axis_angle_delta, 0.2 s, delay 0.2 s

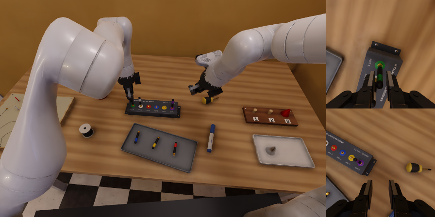R 500 -170 193, 44 17 -88, 35 -94 0, 27. L 571 110 98, 0 0 -100, 99 15 0, 18. Camera 50 -4 670, 61 -4 -79, -7 -100 0

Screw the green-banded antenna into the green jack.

left position: 0.0 -0.1 0.0; rotation: 0.00 0.01 1.00 32.8
